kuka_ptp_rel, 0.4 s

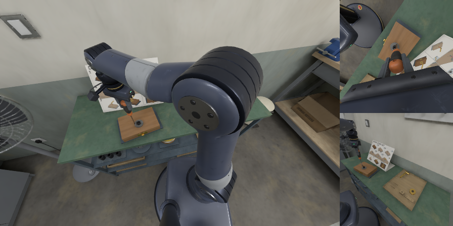R joints -55 24 72 0 83 71, 320 376 1037, 0 1 -100, 27 96 1, 31. Torso joints 428. Camera 12 159 1442, 57 3 -82, 6 -100 0

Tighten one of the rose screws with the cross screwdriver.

PTP_REL {A1 0.12, A2 -0.13, A3 0.22, A4 -0.12, A5 0.01, A6 -49.63}
GRIP(21.6)
